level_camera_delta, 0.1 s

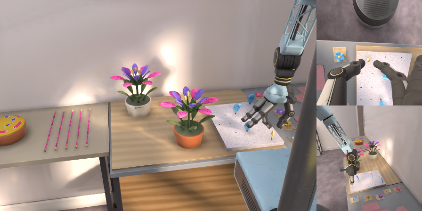R 462 752 1092, -5 99 -15, -99 -8 -14, 22, tips 0 -24 176, 30 125 157, 0 22 178, -30 122 159. Camera 864, -2 51 86, 100 3 0

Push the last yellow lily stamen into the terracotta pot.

R501505501500500499499t500500500i500500500m500500500r500503497
